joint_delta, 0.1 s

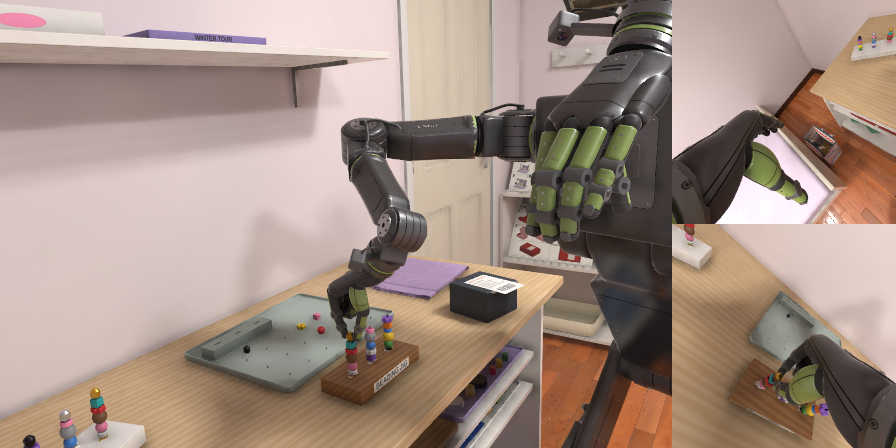R joints 93 36 -116 106 -118 95 -35, 470 -237 113, 1 0 -100, 35 -94 0, 2, tips 15 34 125, 16 57 126, 7 45 72, -10 41 64, -21 41 57. L joints 81 42 -41 105 60 -110 43, 509 229 403, 0 0 -100, -100 0 0, 96, tips 15 12 123, 21 -106 124, 4 -106 125, -13 -107 122, -28 -104 102. Torso joints 445. Base. Camera 934 502 511, -51 -83 -22, -84 53 -7

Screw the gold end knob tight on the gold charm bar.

R500500500500500500500498t501498500i499502500m500500500l500500500 B500500500
